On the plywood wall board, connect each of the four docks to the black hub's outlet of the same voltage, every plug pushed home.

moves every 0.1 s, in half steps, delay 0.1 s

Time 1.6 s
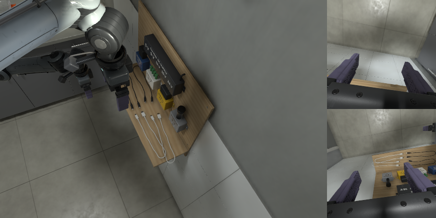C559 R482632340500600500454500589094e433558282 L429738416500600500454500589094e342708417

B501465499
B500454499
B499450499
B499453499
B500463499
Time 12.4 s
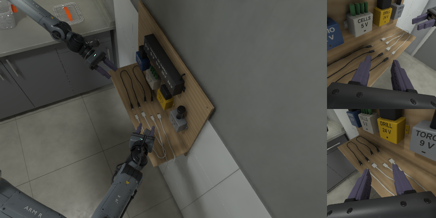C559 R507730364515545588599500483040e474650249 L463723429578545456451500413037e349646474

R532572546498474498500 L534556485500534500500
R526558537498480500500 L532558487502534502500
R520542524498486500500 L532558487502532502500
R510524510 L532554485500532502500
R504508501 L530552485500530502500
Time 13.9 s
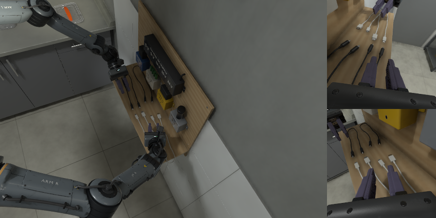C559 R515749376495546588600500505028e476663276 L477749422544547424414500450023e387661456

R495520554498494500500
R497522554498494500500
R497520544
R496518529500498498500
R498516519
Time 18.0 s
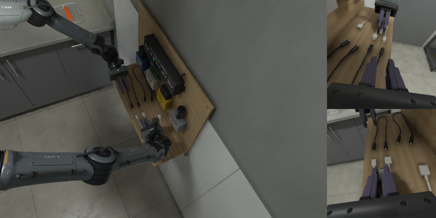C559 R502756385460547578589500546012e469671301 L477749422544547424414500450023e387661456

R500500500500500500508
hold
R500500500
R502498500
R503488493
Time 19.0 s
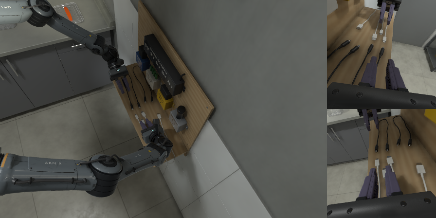C559 R502750379460547578589500546020e476662289 L477749422544547424414500450023e387661456

R492490483
R497496495
hold
hold
R492508518502500502503 L510508481
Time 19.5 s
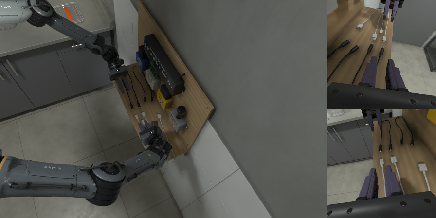C559 R501748377460547578589500546020e477660286 L477749422544547424414500450023e387661456

R481516537 L523516462
R473520547500500500500 L528520451
R476520548 L528520451
R478518542 L524518458
R484516530 L516516472
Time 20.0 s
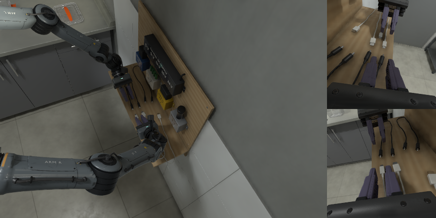C559 R495753388459547579589500546021e473666295 L484754410544547424413500450023e393666447

R492516518 L511516483
R492516512 L507516486
R494514510 L506516489
R496514509 L504516491
L503510495
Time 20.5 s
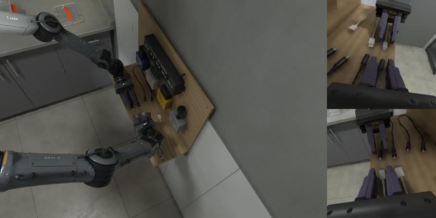C559 R493757392460547579589500546023e471669299 L486758407544547424413500450023e395669443

R498502502
hold
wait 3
R502500498
R503500497
hold
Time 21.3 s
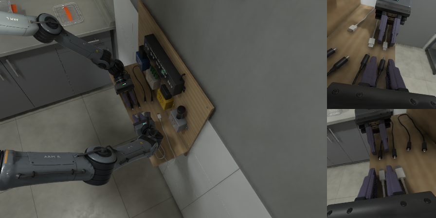C559 R492758392460547579589500546023e469670301 L486758407544547423413500450024e396670442

R502500498
hold
hold
R500500498500500500477 L501508496502500500476
hold
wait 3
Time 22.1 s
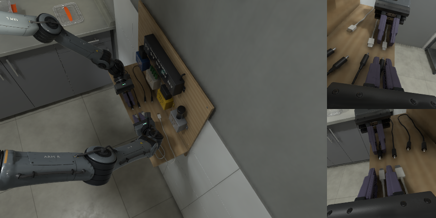C559 R493758392460547579589500546023e469670301 L486758406544547423413500451011e396670442

hold
R504500499
hold
R505492495 L500500502
R507480486 L496486511
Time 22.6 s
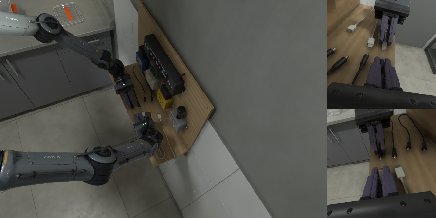C559 R493758392459546579589500546012e470670300 L486758406544547423413500450011e396670442

R508472488500506500500 L485474524500498500500
R500472500500516502500 L471474537500494500500
R495470507500526502500 L454478551500490500500
R492468510500532500500 L442478562498488500500
R495466513500536500500 L435480569498484500500
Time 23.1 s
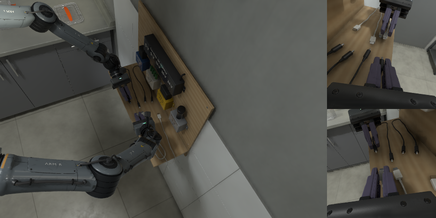C559 R494751391469547583594501535012e475663289 L480752414548547426416501446011e388664454

R495466513500536500500 L429484568500478500500
R492466512502536500500 L426490565500472500500
R493466514502536500500 L427494561498470500500
R497472517500536500500 L436496553498472498500
R503478524500536500500 L452496541500478498500
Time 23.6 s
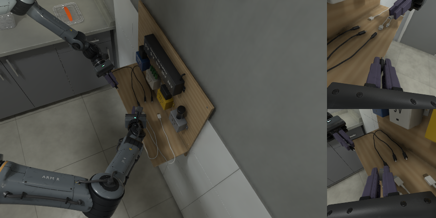C559 R492741394499546589600500501012e477660276 L460748433563547438430500429011e363657468

R504482528500538500500 L471498527500486500500
R505484532500538500500 L488500513
R505486534500536500500e492518530
R506488536500536500500e492518539
R507488533500538500500
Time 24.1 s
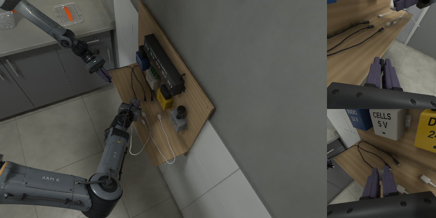C559 R493736403532547583593501464012e475665281 L453748439570547446439500421011e353656470

R505488532500538500500
R503488532500536500500
R505488532500536500500
R505486532500538500500
R505486532500538500500
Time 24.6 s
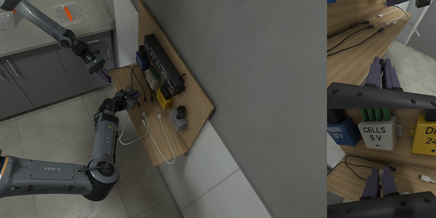C559 R494733411556547569577501436012e471670292 L453748439570547446439500421011e353656470

R503488532500536500500
R504488530500536500500
R504488526498532500500
R500492518498524500500
R500494510500514500500
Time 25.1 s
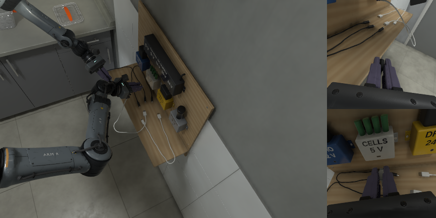C559 R495729420575547546552501414012e463675310 L453748439570547446439500421011e353656470

hold
R500500500500502498500
R500500500
hold
hold
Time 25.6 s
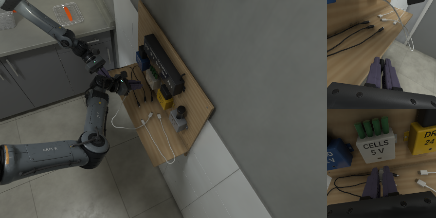C559 R495729421579547540546500411012e461675314 L453748439570547446439500421011e353656470

hold
R498500502
hold
hold
hold
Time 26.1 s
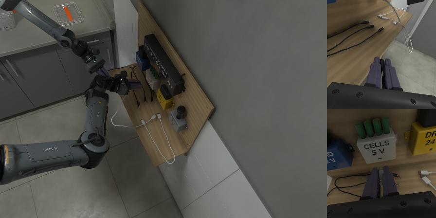C559 R495729421579547541546500411012e461675314 L453748439570547446439500421011e353656470

hold
R502500502
R517500511
R532502518
R532500516
R523500511498500502500
